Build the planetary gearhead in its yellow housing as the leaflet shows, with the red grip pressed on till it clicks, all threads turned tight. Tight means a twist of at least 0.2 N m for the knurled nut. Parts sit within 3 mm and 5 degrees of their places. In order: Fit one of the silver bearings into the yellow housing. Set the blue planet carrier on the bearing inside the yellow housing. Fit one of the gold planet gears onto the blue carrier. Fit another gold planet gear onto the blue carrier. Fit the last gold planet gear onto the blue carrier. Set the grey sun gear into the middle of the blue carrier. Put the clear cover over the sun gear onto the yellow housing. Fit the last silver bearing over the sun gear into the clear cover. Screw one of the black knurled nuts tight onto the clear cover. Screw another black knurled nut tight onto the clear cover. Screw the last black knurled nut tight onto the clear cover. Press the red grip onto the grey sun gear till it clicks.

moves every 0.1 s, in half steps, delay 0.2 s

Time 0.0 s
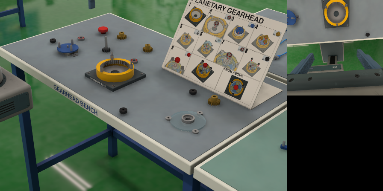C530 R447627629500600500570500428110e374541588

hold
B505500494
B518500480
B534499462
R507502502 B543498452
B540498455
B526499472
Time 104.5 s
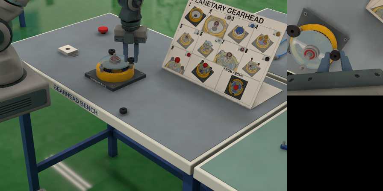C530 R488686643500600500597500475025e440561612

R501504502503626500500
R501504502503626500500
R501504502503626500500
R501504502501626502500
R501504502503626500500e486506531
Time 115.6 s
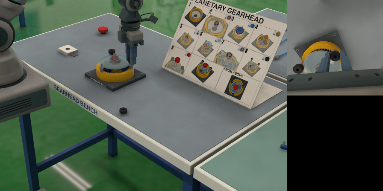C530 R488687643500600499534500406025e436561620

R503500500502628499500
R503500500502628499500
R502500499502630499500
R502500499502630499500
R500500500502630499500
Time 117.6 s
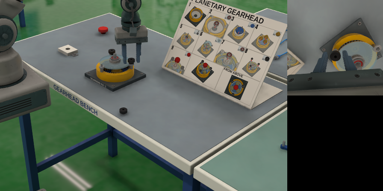C530 R488687643500600500409500459038e431562633

R500500500500372500500
R500500500498372501500
R500500500498372501500
R500498500499370498500
R500500500500370500500
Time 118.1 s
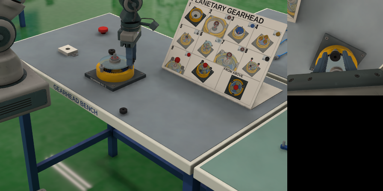C530 R488687643500600500486500401038e435561625

R500500500500370500500e525500453
R500500500500372500500
R499500498500372500500
R499500498499372498500
R500500500499370498500
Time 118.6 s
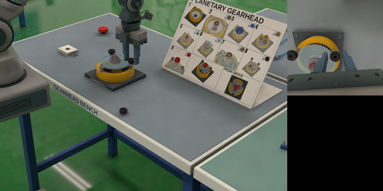C530 R488687643500600500583500444038e440561614

R500500500500370500500
R500500500500372500500
R500500500500372500500
R500500500499372498500
R500500500499370498500
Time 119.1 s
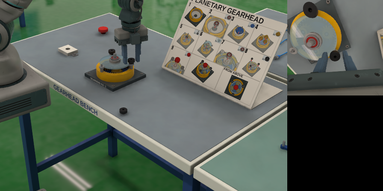C530 R488687643500600500587500550038e444563604

R500500500500388500462
R500502500500470500500
R500500500500562500500
R500500500500618500500
R500500500501630502500
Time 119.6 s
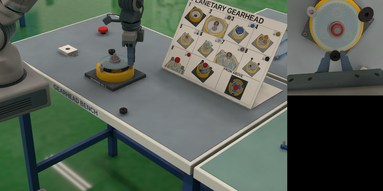C530 R488687643500600500523500597025e448565597

R500500500501630502500
R500500500500630500500
R500500500500630500500
R500500500500630500500
R500500500500630500500
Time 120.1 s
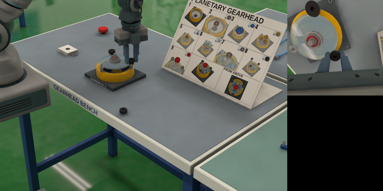C530 R488687643500600500597500523025e442562608

R500500500501630502500
R500500500501628502500
R501500502501628502500
R501500502501630502500
R501500502503630500500
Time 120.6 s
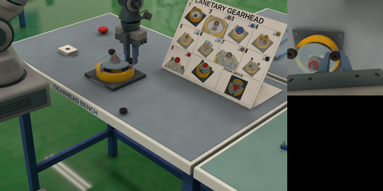C530 R488687643500600500563500423025e438561618

R501500502503630500500
R500500500503628500500
R500500500502628499500
R500500500502628499500
R500500500502630499500
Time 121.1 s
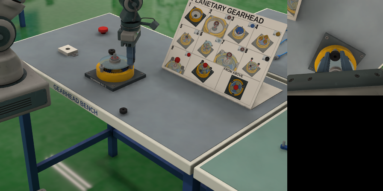C530 R488687643500600500468500405025e434561626

R500500500502630499500
R500500500502630499500
R500500500502628499500
R500500500502628499500
R500500500502620499500
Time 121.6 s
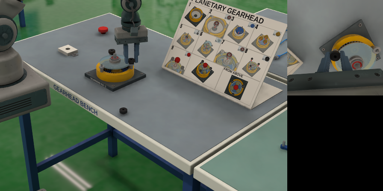C530 R488687643500600500401499487025e429563637

R500500500502580499500
R500500500500534500500
hold
hold
R500500500500450500513
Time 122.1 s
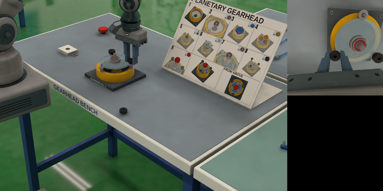C530 R488687643500600500422500562025e426566645

R500500500499400498500
R500500500499372498500
R500500500500370500500
R500500500500370500500
R502500499500372500500
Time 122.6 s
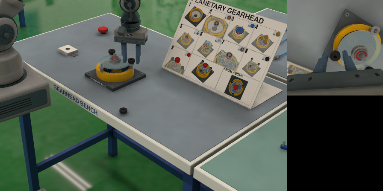C530 R488687643500600500400500502038e429563637

R500500500499372498500
R500500500499372498500
R500500500500370500500
R500500500498370501500
R502498499498370501500
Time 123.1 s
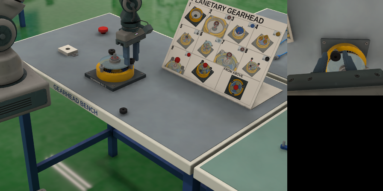C530 R488687643501600500454500411038e434561627

R500498500499372498500
R500500500500372500500
R500500500500372500500
R500500500500370500500
R499500498499370498500e522504453
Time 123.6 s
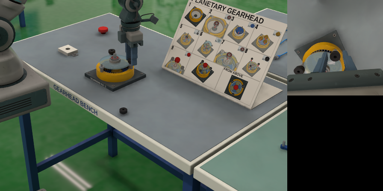C530 R488687643500600500550500414038e437561619

R499500498499372498500
R500500500500372500500
R500500500500372500500
R500500500500370500500
R500500500499370498500
